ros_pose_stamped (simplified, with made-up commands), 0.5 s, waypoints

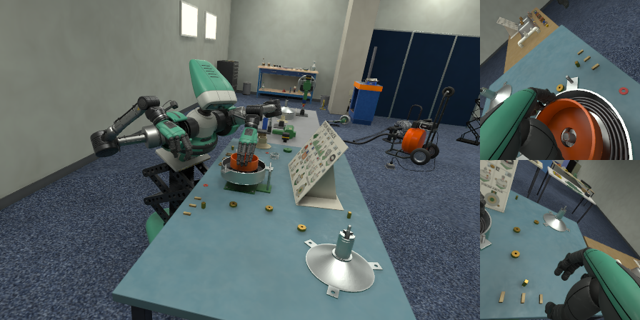R 402 -426 208, 16 9 -98, 99 0 16, 44, tips 15 17 125, 24 76 125, 6 77 125, -10 40 66, -21 39 60. L 478 -127 139, -4 1 -100, -41 91 3, 96, tips 16 24 117, 21 -108 122, 4 -109 125, -12 -106 122, -28 -101 104. Base. Camera 1116 -1122 598, -51 78 -37, 82 57 8
right_pose: {position: {x: 0.4020, y: -0.4258, z: 0.2080}, orientation: {x: 0.700, y: 0.708, z: 0.087, w: 0.025}}
right_gripper: {position: 0.0441}
right_thumb: {thumb_x: 0.0152, thumb_y: 0.0172, thumb_z: 0.1245}
right_index: {index_x: 0.0238, index_y: 0.0762, index_z: 0.1253}
right_middle: {middle_x: 0.0059, middle_y: 0.0766, middle_z: 0.1253}
right_ring: {ring_x: -0.0098, ring_y: 0.0403, ring_z: 0.0657}
right_little: {little_x: -0.0209, little_y: 0.0393, little_z: 0.0595}
left_pose: {position: {x: 0.4781, y: -0.1271, z: 0.1388}, orientation: {x: 0.208, y: -0.978, z: -0.011, w: 0.016}}
left_gripper: {position: 0.0960}
left_thumb: {thumb_x: 0.0156, thumb_y: 0.0239, thumb_z: 0.1171}
left_index: {index_x: 0.0212, index_y: -0.1084, index_z: 0.1222}
left_middle: {middle_x: 0.0045, middle_y: -0.1091, middle_z: 0.1246}
left_ring: {ring_x: -0.0123, ring_y: -0.1063, ring_z: 0.1216}
left_little: {little_x: -0.0277, little_y: -0.1013, little_z: 0.1040}
base: {forward: 0.0000, left: 0.0000, turn_left: 0.000}

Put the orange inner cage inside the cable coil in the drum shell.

right_pose: {position: {x: 0.4017, y: -0.4256, z: 0.2078}, orientation: {x: 0.700, y: 0.708, z: 0.086, w: 0.025}}
right_gripper: {position: 0.0439}
right_thumb: {thumb_x: 0.0148, thumb_y: 0.0169, thumb_z: 0.1237}
right_index: {index_x: 0.0244, index_y: 0.0765, index_z: 0.1251}
right_little: {little_x: -0.0214, little_y: 0.0394, little_z: 0.0589}
left_pose: {position: {x: 0.4775, y: -0.1270, z: 0.1249}, orientation: {x: 0.208, y: -0.978, z: -0.011, w: 0.016}}
left_thumb: {thumb_x: 0.0117, thumb_y: 0.0197, thumb_z: 0.1182}
left_index: {index_x: 0.0209, index_y: -0.1030, index_z: 0.1240}
left_middle: {middle_x: 0.0049, middle_y: -0.0989, middle_z: 0.1259}
left_ring: {ring_x: -0.0113, ring_y: -0.1012, ring_z: 0.1226}
left_little: {little_x: -0.0280, little_y: -0.1026, little_z: 0.1037}
